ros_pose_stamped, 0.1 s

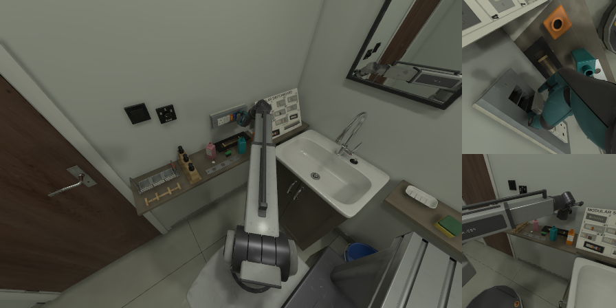R 680 -460 205, 98 13 -16, -16 4 -99, 26, tips 14 17 121, 16 82 123, 7 33 75, -8 29 69, -17 31 60. Base. Camera 16 120 770, 55 -43 -72, -62 -79 0
pose: {position: {x: 0.6801, y: -0.4598, z: 0.2052}, orientation: {x: -0.558, y: 0.517, z: -0.412, w: 0.501}}
gripper: {position: 0.0260}
thumb: {thumb_x: 0.0136, thumb_y: 0.0167, thumb_z: 0.1210}
index: {index_x: 0.0155, index_y: 0.0825, index_z: 0.1231}
middle: {middle_x: 0.0068, middle_y: 0.0328, middle_z: 0.0752}
ring: {ring_x: -0.0078, ring_y: 0.0293, ring_z: 0.0689}
little: {little_x: -0.0175, little_y: 0.0310, little_z: 0.0605}
base: {forward: 0.0000, left: 0.0000, turn_left: 0.000}

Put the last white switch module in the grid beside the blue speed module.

pose: {position: {x: 0.6766, y: -0.4595, z: 0.2057}, orientation: {x: -0.560, y: 0.518, z: -0.411, w: 0.500}}
gripper: {position: 0.0407}
thumb: {thumb_x: 0.0166, thumb_y: 0.0027, thumb_z: 0.1220}
index: {index_x: 0.0151, index_y: 0.0832, index_z: 0.1232}
middle: {middle_x: 0.0063, middle_y: 0.0354, middle_z: 0.0848}
ring: {ring_x: -0.0083, ring_y: 0.0302, ring_z: 0.0715}
little: {little_x: -0.0175, little_y: 0.0320, little_z: 0.0669}
